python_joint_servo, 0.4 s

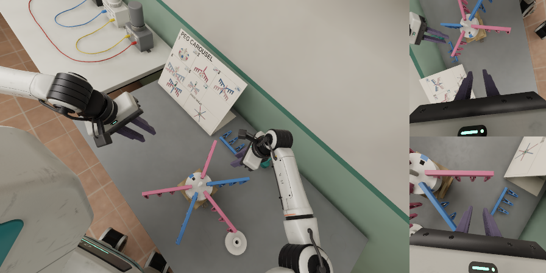R joints 84 42 -81 72 -86 84 -56, 579 -243 120, 6 23 -97, 100 -8 5, 32. L joints 105 40 -81 118 -88 79 -46, 445 62 280, 34 -30 -89, -72 53 -46, 30. Torso joints 354. Base. Camera 209 -156 832, 50 8 -86, 40 -90 14
right.servo_j([1.464, 0.731, -1.412, 1.261, -1.506, 1.459, -0.975])
right.gripper.move(0.032)
left.servo_j([1.837, 0.702, -1.415, 2.061, -1.531, 1.386, -0.811])
left.gripper.move(0.030)
torso.move(0.354)
base.move(0.000, 0.000, 0.000)

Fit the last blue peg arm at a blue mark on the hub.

right.servo_j([1.386, 0.616, -1.377, 0.890, -1.475, 1.336, -0.978])
left.servo_j([1.837, 0.702, -1.415, 2.060, -1.530, 1.386, -0.812])
